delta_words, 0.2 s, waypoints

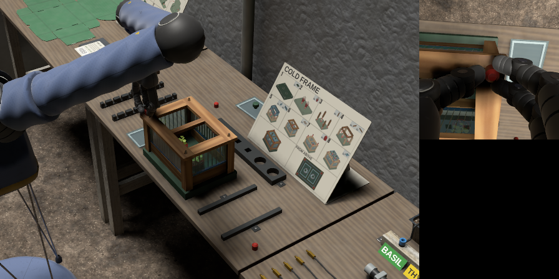R -210 1257 1799, 0 100 0, -55 0 84, 6, tips 0 -15 177, 15 13 178, -15 13 178. Base. Camera 2237, 0 61 79, 100 1 0

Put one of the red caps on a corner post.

R down 4 close 6t500504499i500498499m500497499 B500500500
